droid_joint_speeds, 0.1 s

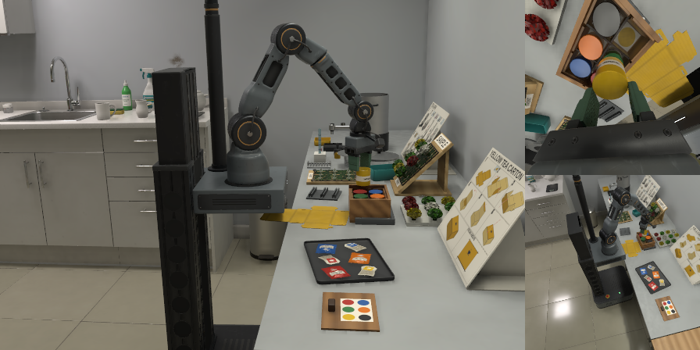R joints -15 20 120 1 40 60, 429 104 172, -1 1 -100, -72 -70 0, 47. Torso joints 502. Base. Camera 258 -1751 616, -8 97 -25, 100 8 -3

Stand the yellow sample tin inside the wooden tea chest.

[0.35, 0.01, 0.20, 0.01, -0.18, -0.03, 0.61, 0.000, 0.000, 0.000, 0.00]
